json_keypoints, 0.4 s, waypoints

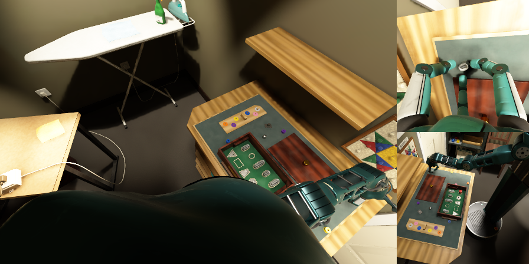R 492 -492 46, 8 -21 -98, -35 91 -22, 34, tips 0 -25 152, 22 13 152, -22 13 152. Base. Camera 91 29 765, 47 22 -86, 43 -90 0
{"arm": {"points": [483.0, -467.1, 163.5, 501.6, -516.4, 52.4, 483.0, -467.3, 40.5], "thumb": [0.0, -24.8, 151.9], "index": [22.2, 12.8, 152.4], "middle": [-21.9, 12.7, 152.0]}, "base": [0.0, 0.0, 0.000]}

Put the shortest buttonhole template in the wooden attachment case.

{"arm": {"points": [483.3, -464.7, 152.2, 502.6, -512.7, 41.1, 484.3, -467.4, 29.6], "thumb": [0.0, -22.8, 151.4], "index": [19.2, 11.3, 151.4], "middle": [-20.9, 11.6, 152.0]}, "base": [0.0, 0.0, -0.001]}
